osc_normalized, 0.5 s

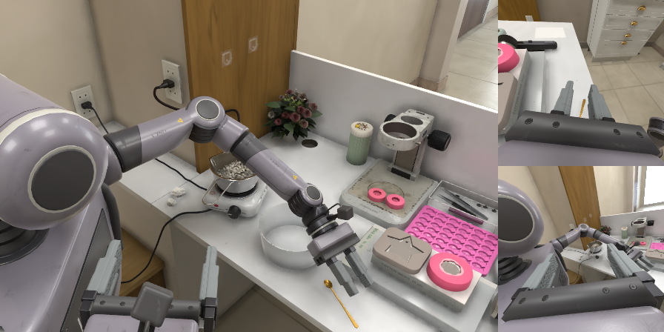R 271 -85 448, 5 100 -7, 99 -6 -9, 94. L 604 146 94, 45 -76 -47, -88 -47 -7, 30. Camera 348 -408 802, 4 81 -58, 100 -5 0

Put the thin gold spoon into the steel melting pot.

[0.000, 0.000, 0.000, 0.000, 0.000, 0.000, -1.00, -0.046, 0.018, -0.261, 0.373, 0.254, -0.206, 0.36]
